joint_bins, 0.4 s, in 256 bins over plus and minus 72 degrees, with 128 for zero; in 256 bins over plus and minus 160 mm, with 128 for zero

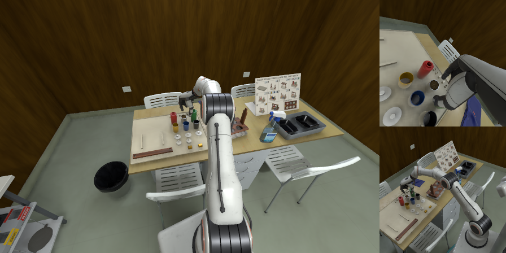R joints 23 51 62 22 50 -74, 822 -204 122, 0 1 -100, 96 30 0, 40, tips 22 24 177, 22 109 178, 9 62 105, -14 57 94, -30 55 84. Torso joints 473. Base. Head -24 43. Camera 18 122 794, 66 -29 -69, -40 -91 0

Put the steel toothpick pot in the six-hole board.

125 133 122 125 129 131 81 128 128 128 128 128 128 128 128 128 128 128 128 128 128 128 128 128 128 128 128 128
